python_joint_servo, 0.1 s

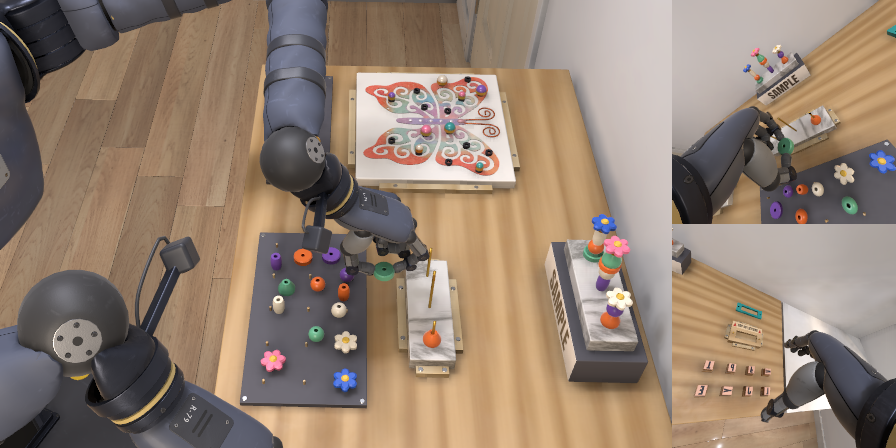R joints 96 45 -75 102 -113 87 -125, 588 -186 243, 0 0 -100, 100 0 0, 96, tips 15 -12 123, 21 106 124, 4 106 125, -13 107 122, -28 104 102. L joints 106 40 -116 110 57 -79 106, 568 204 89, 3 1 -100, -87 -49 -3, 12, tips 17 -27 107, 18 -64 108, 6 -45 64, -10 -41 58, -22 -41 52. Torso joints 620. Camera 782 -426 890, -28 62 -73, 91 41 0
right.servo_j([1.674, 0.783, -1.314, 1.786, -1.967, 1.517, -2.177])
right.gripper.move(0.096)
right.move_thumb(0.015, -0.012, 0.123)
right.move_index(0.021, 0.106, 0.124)
right.move_middle(0.004, 0.106, 0.125)
right.move_ring(-0.013, 0.107, 0.122)
right.move_little(-0.028, 0.104, 0.102)
left.servo_j([1.853, 0.701, -2.025, 1.922, 0.997, -1.379, 1.850])
left.gripper.move(0.012)
left.move_thumb(0.017, -0.027, 0.107)
left.move_index(0.018, -0.064, 0.108)
left.move_middle(0.006, -0.045, 0.064)
left.move_ring(-0.010, -0.041, 0.058)
left.move_little(-0.022, -0.041, 0.052)
torso.move(0.620)

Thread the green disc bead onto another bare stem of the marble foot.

left.servo_j([1.870, 0.805, -2.033, 1.917, 0.975, -1.237, 1.634])
left.gripper.move(0.000)
left.move_thumb(0.017, -0.029, 0.105)
left.move_index(0.019, -0.060, 0.106)
left.move_middle(0.006, -0.044, 0.065)
left.move_little(-0.021, -0.040, 0.052)
